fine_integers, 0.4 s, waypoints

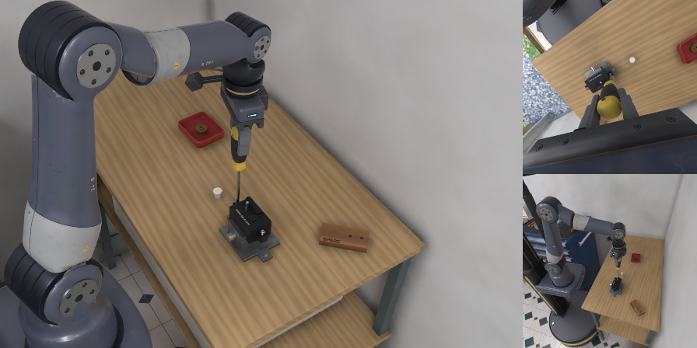R 468 77 232, -3 0 -100, 33 94 -1, 33. Base. Camera -57 -607 997, 46 54 -70, 78 -62 4
46753,7738,23249,-5165,-30681,40,3254,0,0,0

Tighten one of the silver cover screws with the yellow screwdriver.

46747,7639,22920,-18836,-24784,-137,2332,-2,-7,-5
